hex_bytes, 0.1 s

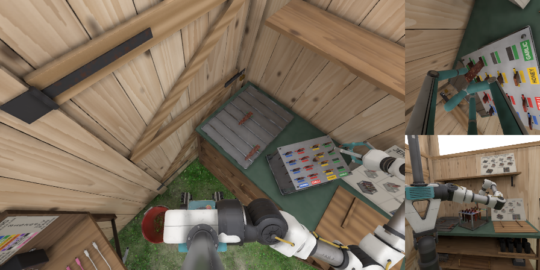R 659 786 285, -5 81 58, -67 40 -62, 45, tips 0 -20 200, -38 -22 122, -19 11 200. Base. Camera 1034, -1 91 42, 100 1 0

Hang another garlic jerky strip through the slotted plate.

83280D86477785A827D4D800800800800800800800800800800800800
